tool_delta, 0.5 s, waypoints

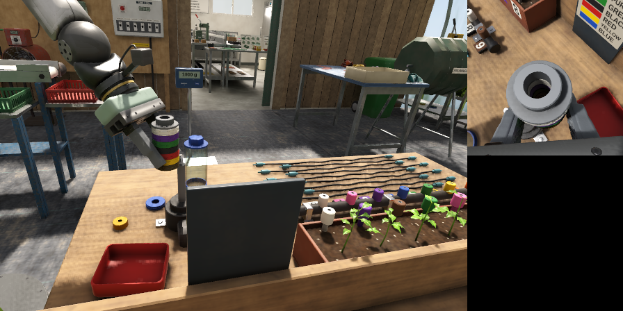R -110 212 444, 61 76 -21, -33 0 -94, 41. Camera 397, 2 42 91, 100 -6 0

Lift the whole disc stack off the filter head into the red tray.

R443604563457500550495
